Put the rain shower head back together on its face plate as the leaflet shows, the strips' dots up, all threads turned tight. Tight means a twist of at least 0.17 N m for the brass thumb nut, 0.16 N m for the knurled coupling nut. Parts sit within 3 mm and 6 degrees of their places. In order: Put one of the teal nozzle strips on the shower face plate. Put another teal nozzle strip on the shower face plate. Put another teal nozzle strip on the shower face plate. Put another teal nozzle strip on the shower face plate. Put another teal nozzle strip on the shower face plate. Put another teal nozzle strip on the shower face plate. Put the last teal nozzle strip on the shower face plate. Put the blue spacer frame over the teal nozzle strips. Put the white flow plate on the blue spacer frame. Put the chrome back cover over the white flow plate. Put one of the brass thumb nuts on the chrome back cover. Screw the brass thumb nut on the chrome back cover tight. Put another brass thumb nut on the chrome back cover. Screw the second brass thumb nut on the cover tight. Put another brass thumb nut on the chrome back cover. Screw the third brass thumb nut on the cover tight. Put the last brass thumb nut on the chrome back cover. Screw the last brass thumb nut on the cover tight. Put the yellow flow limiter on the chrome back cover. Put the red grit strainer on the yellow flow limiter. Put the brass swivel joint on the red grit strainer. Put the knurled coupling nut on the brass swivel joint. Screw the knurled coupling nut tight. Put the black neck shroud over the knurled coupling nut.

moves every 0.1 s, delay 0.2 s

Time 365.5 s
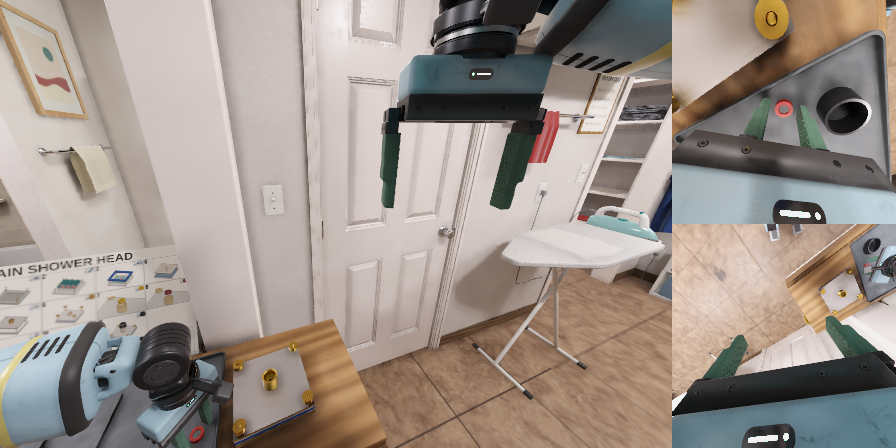C522 R530516309500600500400500504110e588497273 L434632314500600500465500406037e371561270

hold
hold
hold
hold
hold
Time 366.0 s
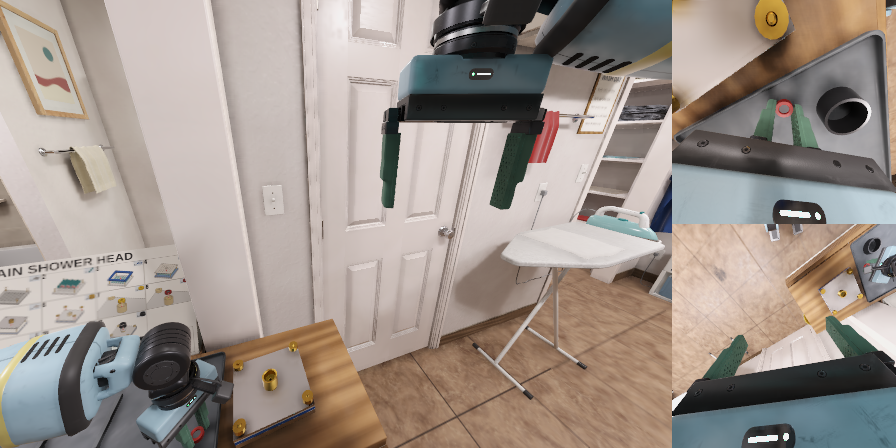C522 R530516309500600500400500504110e588497273 L434632314500600500465500406023e371561270

L500491500
L500481501
L502469502
L507463505499503500500e504484507
L522469515499514501500e516485522
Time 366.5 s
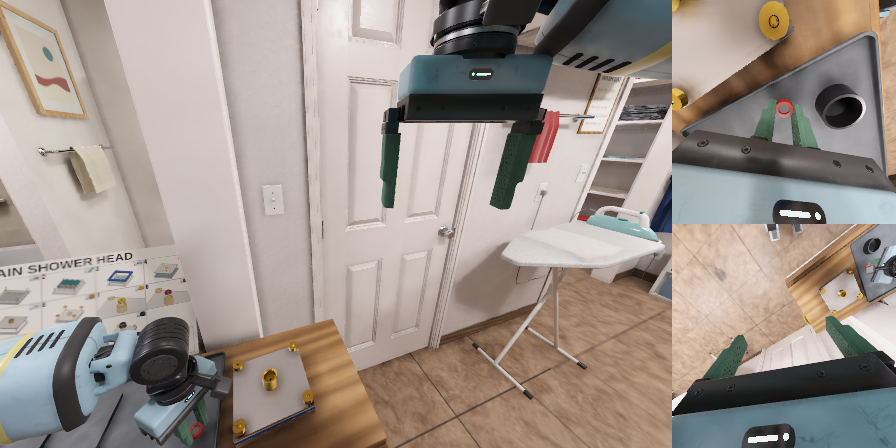C522 R530516309500600500400500504110e588497273 L434629314500600501465501406022e371560270

L538480525500526501500
L546490530500532500500
L547494531500532500500
L541497528500527500500
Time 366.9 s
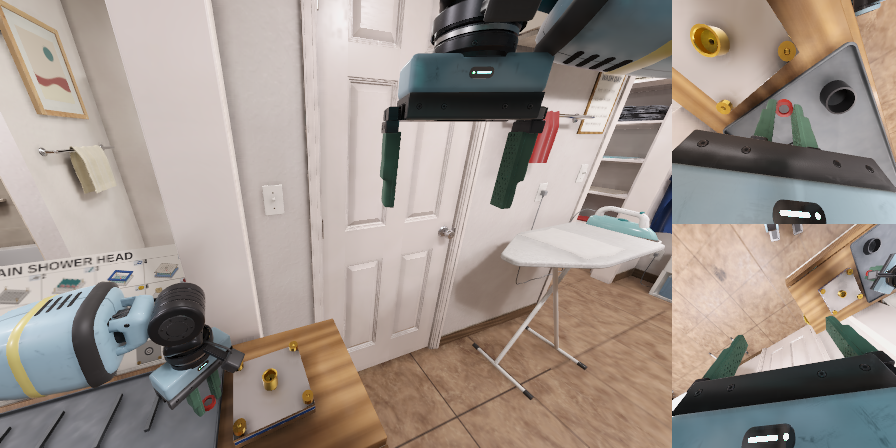C522 R530516309500600500400500504110e588497273 L443615320500600500446500416022e378554278

L533499523501521500500
L523501515501515499500
L514503509501511500500
L507504505500506500500e508498504
